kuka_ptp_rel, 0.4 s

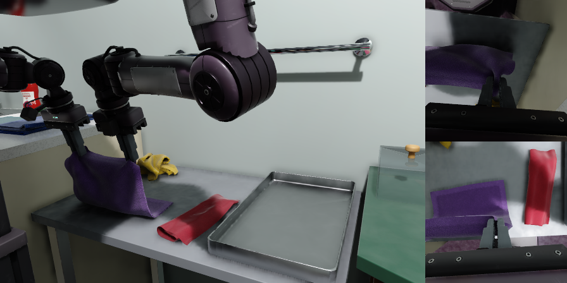R joints 11 11 -69 103 -10 -90 80, 306 76 892, 27 0 -96, 0 -100 0, 5. L joints -40 4 10 128 -33 -70 29, 298 246 893, 26 0 -97, 1 100 0, 10. Torso joints 870. Base. Camera -257 -432 1104, 86 44 -25, 44 -90 -4

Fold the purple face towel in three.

R: PTP_REL {A1 -3.55, A2 -1.06, A3 0.98, A4 -3.94, A5 -0.19, A6 2.29, A7 -0.92}
R: GRIP(5.4)
L: PTP_REL {A1 -1.53, A2 2.89, A3 -2.35, A4 -4.20, A5 3.12, A6 1.62, A7 0.15}
L: GRIP(8.0)
